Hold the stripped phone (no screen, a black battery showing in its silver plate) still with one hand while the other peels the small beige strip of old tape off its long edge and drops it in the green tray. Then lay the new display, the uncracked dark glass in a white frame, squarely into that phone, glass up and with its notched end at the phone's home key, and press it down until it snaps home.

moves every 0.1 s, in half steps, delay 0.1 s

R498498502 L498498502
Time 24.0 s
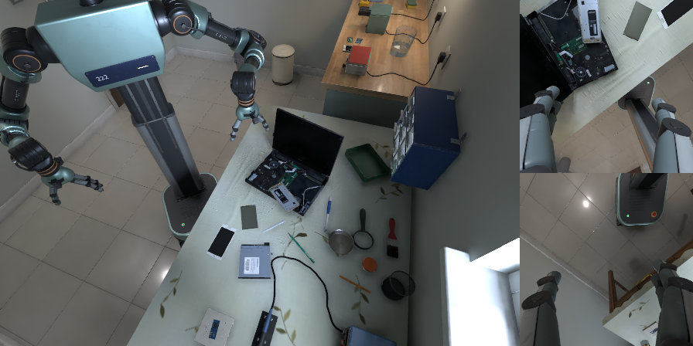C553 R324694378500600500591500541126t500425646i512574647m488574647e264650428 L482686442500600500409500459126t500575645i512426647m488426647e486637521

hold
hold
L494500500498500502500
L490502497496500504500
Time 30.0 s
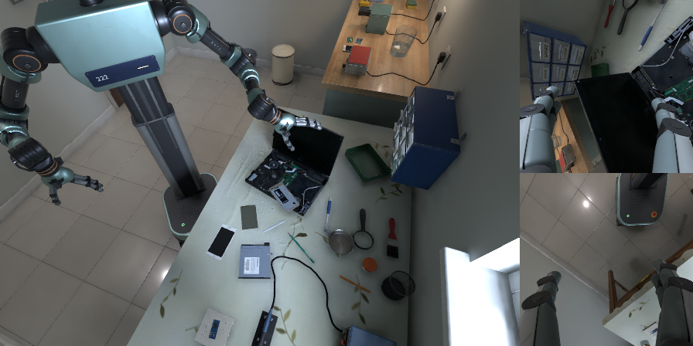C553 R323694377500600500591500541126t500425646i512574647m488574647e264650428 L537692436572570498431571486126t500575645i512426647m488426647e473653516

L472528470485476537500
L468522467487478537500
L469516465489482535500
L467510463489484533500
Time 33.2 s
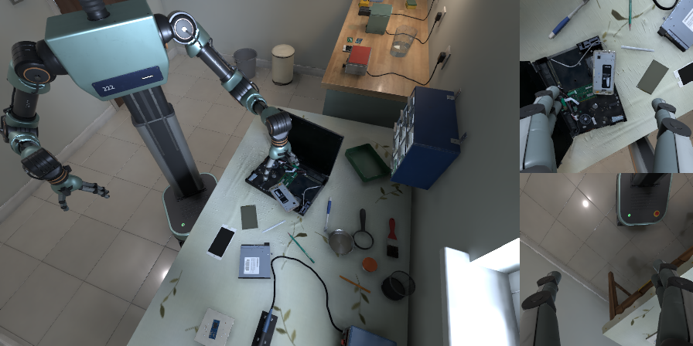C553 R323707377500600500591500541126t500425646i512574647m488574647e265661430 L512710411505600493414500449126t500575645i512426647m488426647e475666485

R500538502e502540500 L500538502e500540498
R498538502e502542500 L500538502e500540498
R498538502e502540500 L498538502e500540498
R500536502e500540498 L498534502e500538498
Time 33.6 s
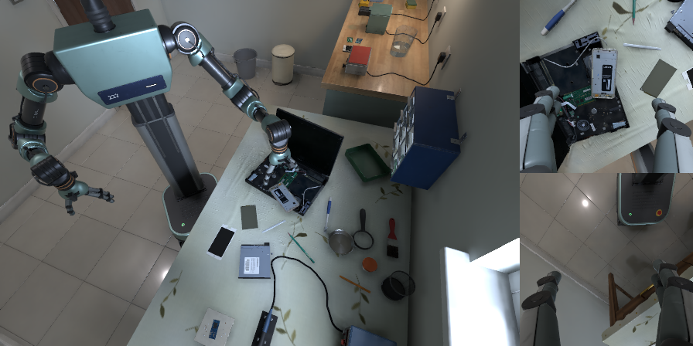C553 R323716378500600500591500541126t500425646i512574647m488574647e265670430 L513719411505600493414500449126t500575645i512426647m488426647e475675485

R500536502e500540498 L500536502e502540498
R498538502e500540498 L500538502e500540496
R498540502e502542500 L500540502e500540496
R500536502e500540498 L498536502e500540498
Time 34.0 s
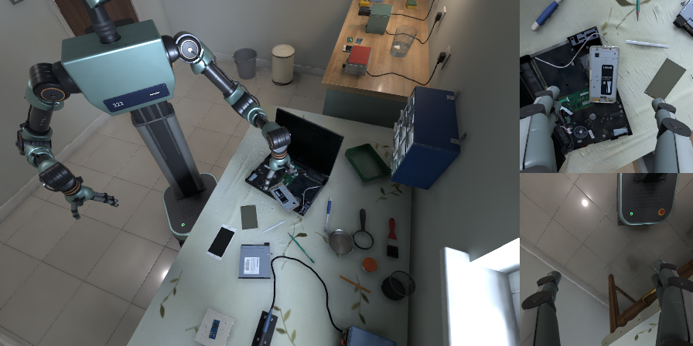C553 R323725378500600500591500541126t500425646i512574647m488574647e265679430 L513728411505600493414500449126t500575645i512426647m488426647e475684485

R500538502e500542498 L500536502e500540498
R498534502e498540496 L500534502e502540496
R498524502e495532490 L500524502e504536496
R500512500e497518492 L498512502e502520496
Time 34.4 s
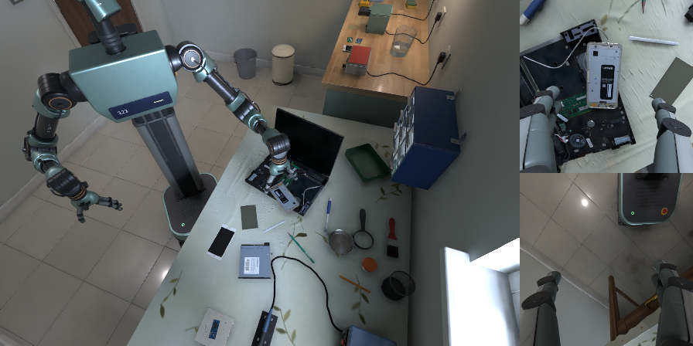C553 R323733378500600500591500541126t500425646i512574647m488574647e265687429 L513736411505600493414500449126t500575645i512426647m488426647e475693485

hold
hold
hold
hold
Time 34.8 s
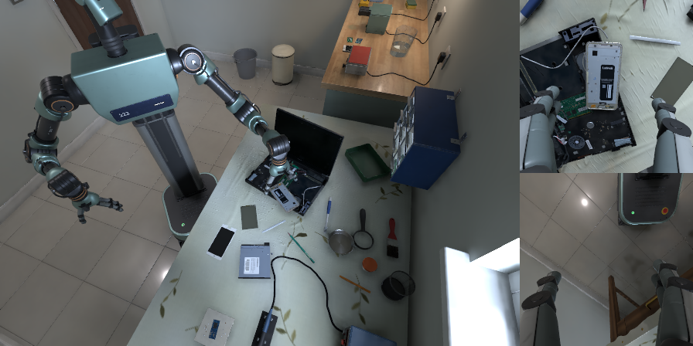C553 R324733377500600500591500541126t500425646i512574647m488574647e264689428 L512737411505600493414500449126t500575645i512426647m488426647e475696485

hold
R498506502e500508500 L500504500e500506498
R498518502e500520500 L500518502e500520498
R500534502e502536500 L500534502e500534498
R500542502e502544502 L500542502e500542498
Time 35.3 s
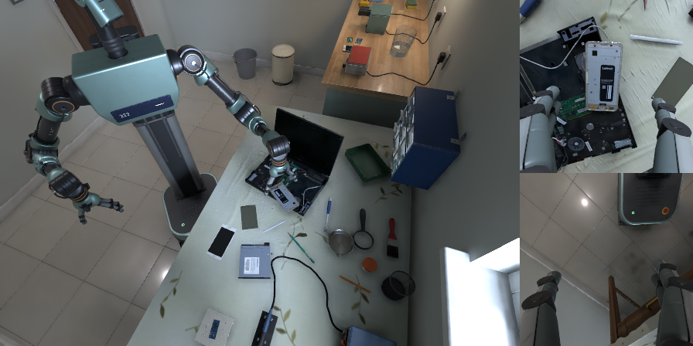C553 R323736378500600500591500541126t500425646i512574647m488574647e264691429 L513739411505600492414500449126t500575645i512426647m488426647e475697485

R500540502e500544498 L498540502e500542498
R500528502e498532498 L498526502e500532498
L500510502
R498500502
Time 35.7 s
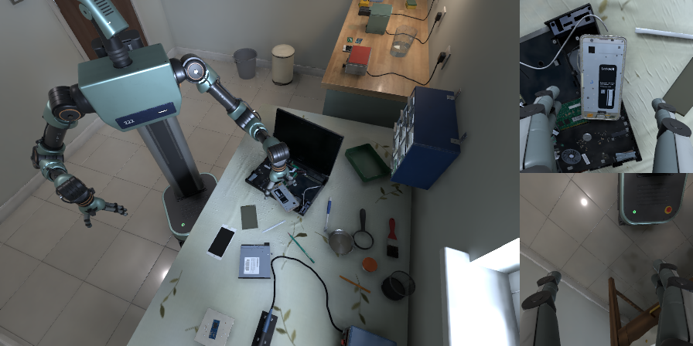C553 R324744378500600500591500541126t500425646i512574647m488574647e264700429 L512747411505600493414500449126t500575645i512426647m488426647e475706485

hold
hold
hold
L500502502t500492500i500509500m500509500
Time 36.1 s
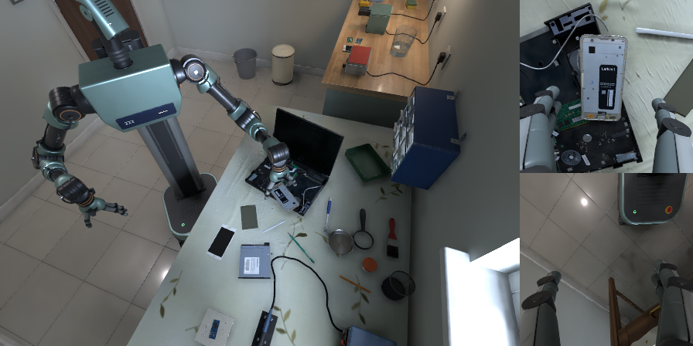C553 R323744378500600500591500541126t500425646i512574647m488574647e264700429 L513747411505600492414500449126t500575645i512426647m488426647e475706485

L500504506t500488500i500512500m500512500
L499506508t500489500i500511500m500511500
L501506508t500491499i500511499m500511499
L501506510498500500500t500493500i500511500m500511500
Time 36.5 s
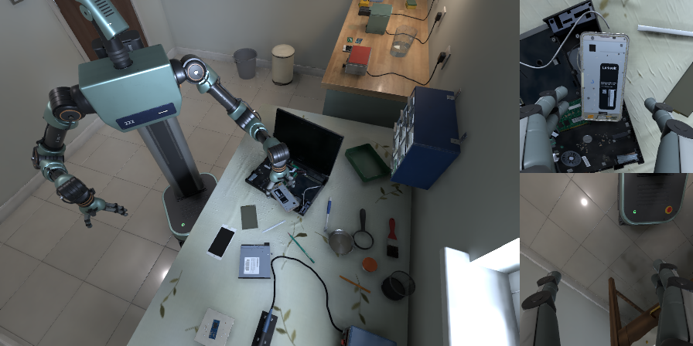C553 R323744378500600500591500541126t500425646i512574647m488574647e264700429 L513749411505600492414500449108t500563646i512438647m488438647e475706486

L501506510t500494500i500504500m500504500
L503506508t500494500i500505500m500505500
L502504506t500499501
L500506506t500487501i500516500m500516500
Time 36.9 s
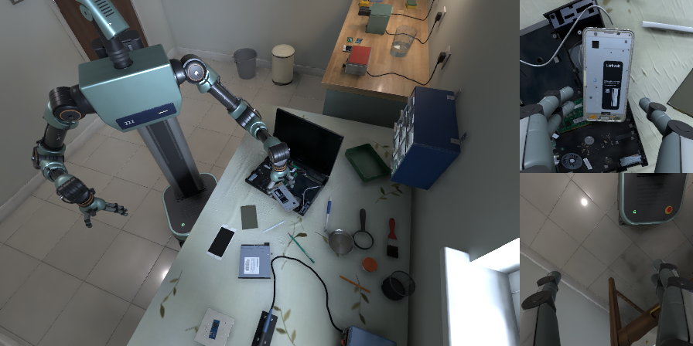C553 R323744378500600500591500541126t500425646i512574647m488574647e264700429 L513750413505600492414500449092t500556646i512446647m488446647e476706488

L500508504t500498500i500501500m500501500
L500508502t500497499i500502500m500502500
L500508502t500503499i500494500m500494500
L498510502
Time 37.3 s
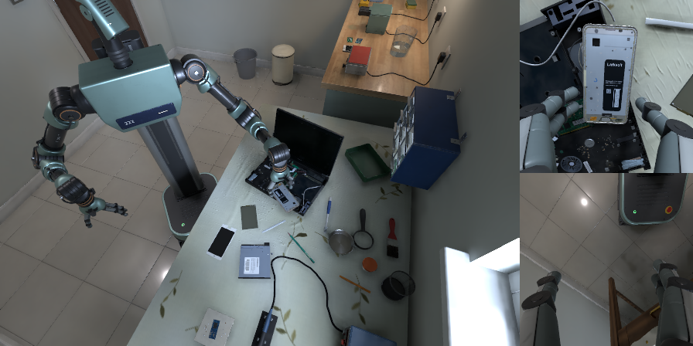C553 R323744378500600500591500541126t500425646i512574647m488574647e264700429 L514752413505600492414500449082t500551646i512452647m488452647e475706489

L498510502
L500508502
L500508502
L500508502
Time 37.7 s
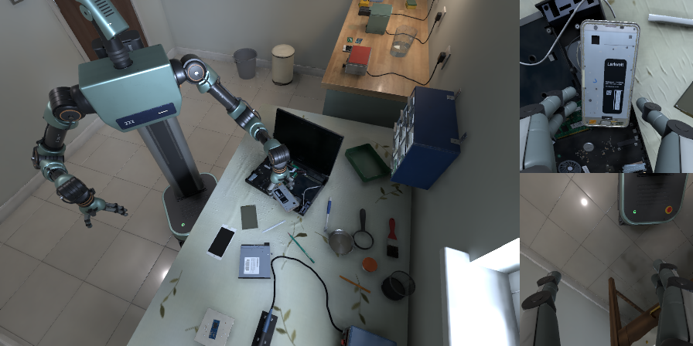C553 R323744378500600500591500541126t500425646i512574647m488574647e264700429 L513754414505600492414500449086t500552646i512449647m488449647e475707488

L500508502
L500508502
L498508502
L498506500
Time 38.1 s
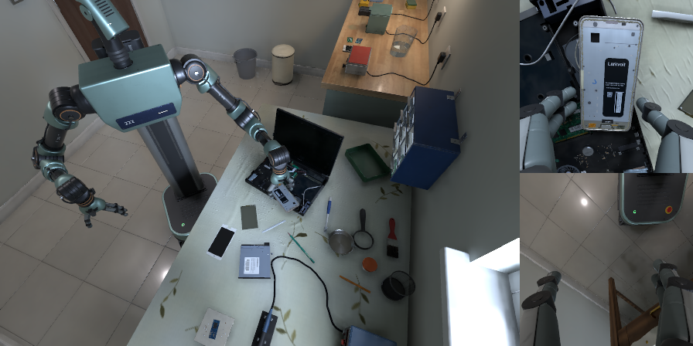C553 R323744378500600500591500541126t500425646i512574647m488574647e264700429 L514757414505600492414500449086t500552646i512449647m488449647e474707488

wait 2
L500500502
hold
Lt500493500i500504500m500505500
hold
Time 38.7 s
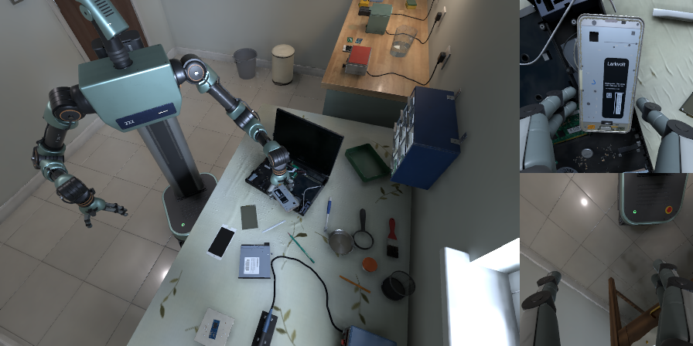C553 R323744378500600500591500541126t500425646i512574647m488574647e264700429 L513757414505600492414500449086t500552646i512449647m488449647e473708488

Li500504500
Lt500503500i500505500m500505500
Lm500505500
Li500505500m500505500
Li500505500m500505500
Li500505500m500505501
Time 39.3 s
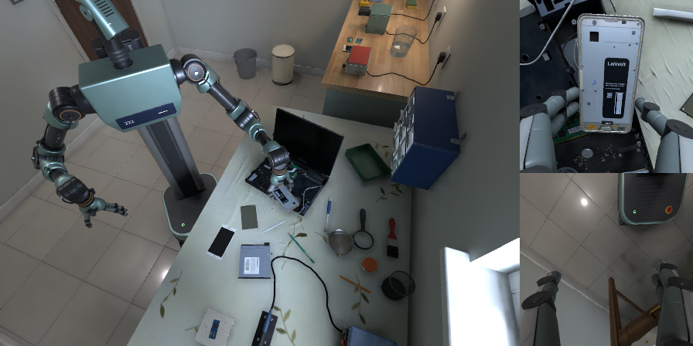C553 R323744378500600500591500541126t500425646i512574647m488574647e264700429 L513757414505600492414500449079t500550646i512456647m488454646e473708488

Li500505500m500505501
Li500505500m500505501
Li500499500m500505500
Li500499500
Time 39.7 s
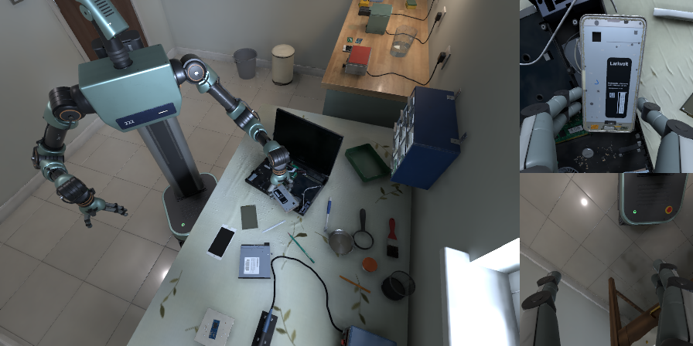C553 R323744378500600500591500541126t500425646i512574647m488574647e264700429 L514757414505600492414500449076t500552646i512460647m488457647e473708488

Lm500505500
Lm500505500
Lm500505500
Lm500505500
Lt500493500i500503500m500503500
Lt500484499i500510499m500509499
Lt500476498i500516498m500516498
Lt500476497i500519497m500519497
Lt500476497i500520497m500520497
hold
Lm500520497
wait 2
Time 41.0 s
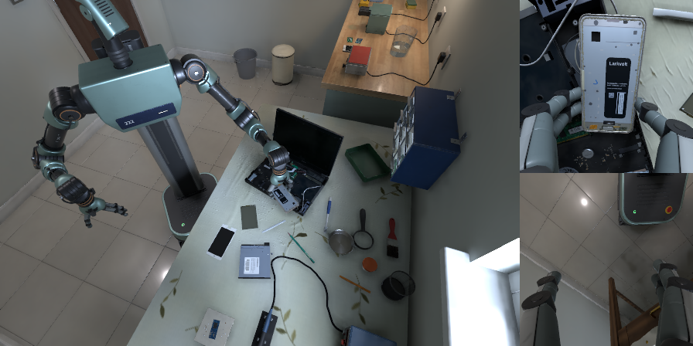C553 R323744378500600500591500541126t500425646i512574647m488574647e264700429 L513757414505600492414500449070t500547645i512460647m488460646e473708488

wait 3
R508500503502502496500 L498484500
R516500503507506492500 L496468500498502500500
R526498506511510491500 L486464499498510500500
R532498506515514487500 L474470498500520500500
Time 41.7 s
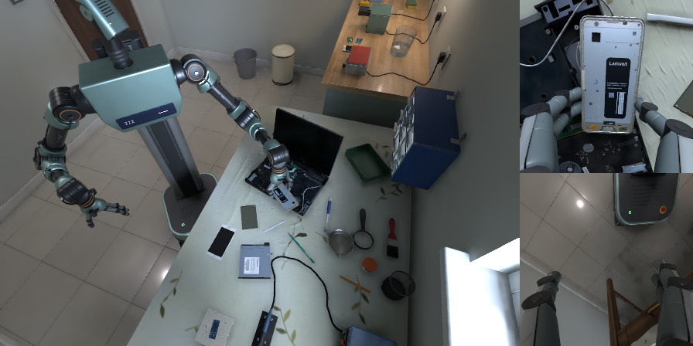C553 R326744378503600504592496538126t500425646i512574647m488574647e265701428 L513753413505599491413500450070t500547645i512460647m488460646e474707489

R542498505519516483500 L458478495500530500500
R548498504521518482500 L444484492500534502500
R554498502523518482500 L429490489500538502500
R554496500523518482500 L421496488500538500500
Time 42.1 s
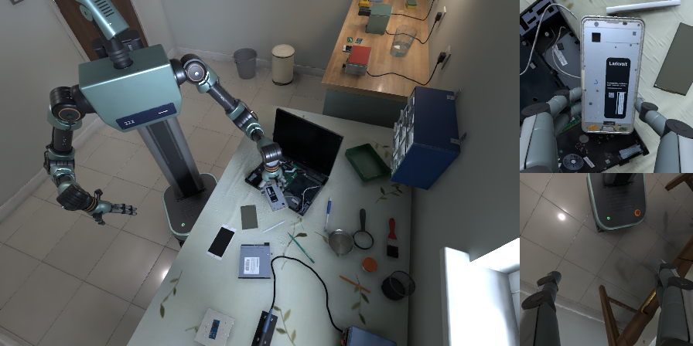C553 R336744379517597517595479524126t500425646i512574647m488574647e274707427 L503749412502600491404500471070t500547645i512460647m488460646e472709489

R554496498523518482500 L423500488500538500500
R556496496523518482500 L429500489500538502500
R559496492525518482500 L433502491500538502500
R559496490527518484500 L431502491500538502500
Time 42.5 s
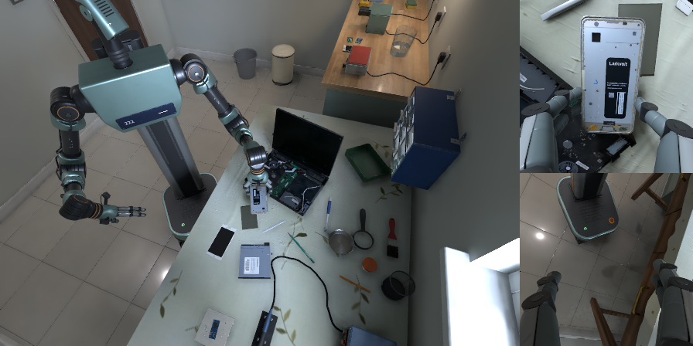C553 R349743379533589531593464506126t500425646i512574647m488574647e285713424 L486750409499600490400499500070t500547645i512460647m488460646e461715486

R559496490527516486500 L423502488500538502500
R559496490527516486500 L417504486500536502500
R561496491529516488500 L419506488500538502500
R561498491529514490500 L431506491498538500500
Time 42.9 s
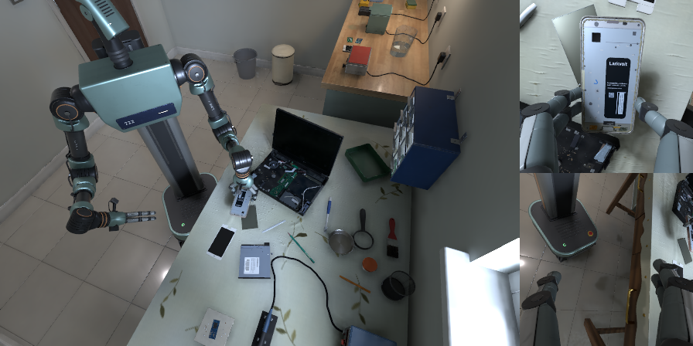C553 R363743376547577544588455486126t500425646i512574647m488574647e298717419 L469751406495600491404498528070t500547645i512460647m488460646e445720481

R565500491529514490500 L446510494498536500500
R565502493531514492500 L460514497500534502500
R565502495531514494500 L470518498500528502500
R566504497530512496500 L476520498500522500500
